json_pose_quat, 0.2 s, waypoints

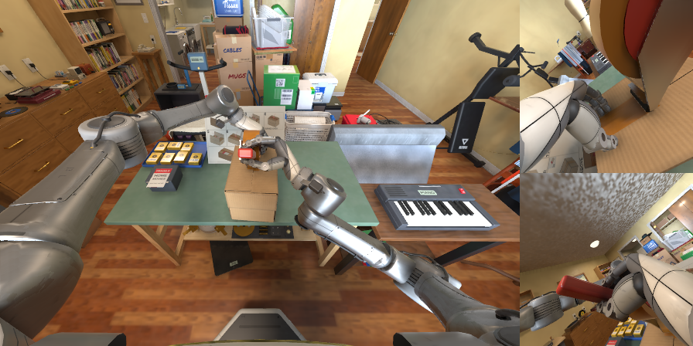R 499 35 1172, 7 100 -5, 87 -4 49, 17, tips 15 29 134, 24 59 134, 5 66 135, -11 71 130. L 712 23 1009, 0 0 -100, 4 100 0, 49, tips 13 -18 134, 25 -83 135, 6 -83 135, -12 -85 131. Base. Head 0 46. Camera 136 0 1467, 70 0 -72, 0 -100 0
{"right": {"position": [0.499, 0.035, 1.172], "rotation": [0.330, -0.386, -0.611, -0.607], "gripper": 0.017, "thumb": [0.015, 0.029, 0.134], "index": [0.024, 0.059, 0.134], "middle": [0.005, 0.066, 0.135], "ring": [-0.011, 0.071, 0.130]}, "left": {"position": [0.712, 0.023, 1.009], "rotation": [0.002, -0.022, -1.000, 0.000], "gripper": 0.049, "thumb": [0.013, -0.018, 0.134], "index": [0.025, -0.083, 0.135], "middle": [0.006, -0.083, 0.135], "ring": [-0.012, -0.085, 0.131]}, "base": [0.000, 0.000, 0.000], "head": [-0.001, 0.798]}

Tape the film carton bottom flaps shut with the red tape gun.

{"right": {"position": [0.471, 0.036, 1.160], "rotation": [0.324, -0.383, -0.614, -0.610], "gripper": 0.002, "thumb": [0.019, 0.072, 0.114], "index": [0.022, 0.046, 0.129], "middle": [0.005, 0.047, 0.127], "ring": [-0.012, 0.063, 0.128]}, "left": {"position": [0.712, 0.022, 1.001], "rotation": [0.002, -0.019, -1.000, 0.004], "thumb": [0.013, -0.018, 0.133], "middle": [0.007, -0.084, 0.135]}, "base": [0.000, 0.000, -0.001], "head": [-0.004, 0.798]}
